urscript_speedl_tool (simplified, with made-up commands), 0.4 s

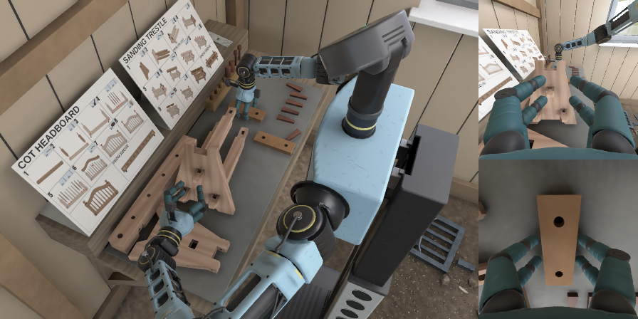R 24 1171 1131, 0 100 0, 43 0 91, 56, tips 19 -36 131, 19 36 131, -19 36 131, -19 -35 130. L -133 923 590, 27 11 96, 96 -1 -27, 34, tips 19 25 131, 19 -26 131, -19 -26 131, -19 26 132. Base. Camera 1201, 0 80 60, 100 0 0

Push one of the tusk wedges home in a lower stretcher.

right: speedl(in_tool([0.000, 0.000, -0.004, 0.00, 0.00, 0.00]), a=5)
right: rq_move(127)
right: set_thumb([0.000, 0.000, 0.000])
right: set_index([0.000, 0.000, 0.000])
right: set_middle([0.000, 0.000, 0.000])
right: set_ring([0.000, 0.000, 0.000])
left: speedl(in_tool([0.000, 0.000, 0.000, 0.00, 0.00, 0.00]), a=5)
left: rq_move(188)
left: set_thumb([0.000, -0.001, 0.000])
left: set_index([0.000, 0.005, -0.001])
left: set_middle([0.000, 0.003, 0.000])
left: set_ring([0.000, -0.004, 0.000])
set_base([0.000, 0.000, 0.000])
